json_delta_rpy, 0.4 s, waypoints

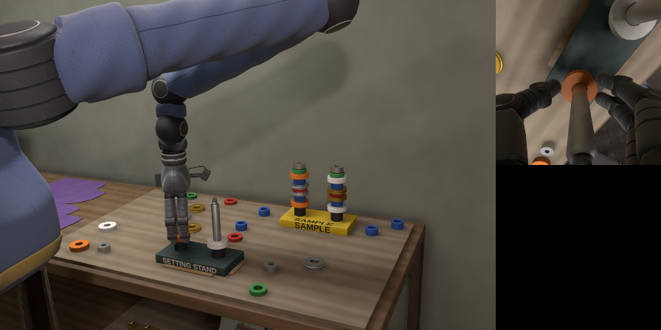R 553 -176 88, -1 0 -100, -90 -43 1, 49, tips 0 -36 177, 15 34 178, -15 36 178. Base. Camera -484 -818 612, 88 38 -29, 38 -92 -5

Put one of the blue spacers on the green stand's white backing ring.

{"arm": {"position": {"x": 0.1, "y": -0.6, "z": 26.4}, "grip": 0.33, "thumb": {"thumb_x": 0.0, "thumb_y": -1.0, "thumb_z": 0.0}, "index": {"index_x": 0.0, "index_y": 2.2, "index_z": 0.0}, "middle": {"middle_x": 0.0, "middle_y": -0.1, "middle_z": -0.1}}, "base": {"forward": 0.0, "left": 0.1, "turn_left": 0.0}}
